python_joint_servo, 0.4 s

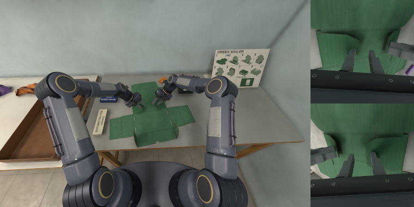R joints 2 67 16 64 -3 56 -3, 581 -6 41, -12 52 -84, 18 -83 -54, 35. L joints 12 52 13 88 4 34 4, 557 97 41, 12 -53 -84, 18 -82 54, 29. Torso joints 534. Base. Head 0 52. Camera 51 1 721, 61 0 -79, 0 -100 0
right.servo_j([0.030, 1.163, 0.286, 1.119, -0.059, 0.979, -0.060])
right.gripper.move(0.035)
left.servo_j([0.202, 0.914, 0.229, 1.536, 0.061, 0.594, 0.078])
left.gripper.move(0.029)
torso.move(0.534)
base.move(0.000, 0.000, 0.000)
head.move(0.001, 0.909)

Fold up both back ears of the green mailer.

right.servo_j([-0.130, 0.956, 0.158, 1.207, -0.169, 1.068, 0.111])
right.gripper.move(0.070)
left.servo_j([-0.060, 0.710, 0.024, 1.573, -0.072, 0.783, 0.331])
left.gripper.move(0.070)
head.move(0.001, 0.907)
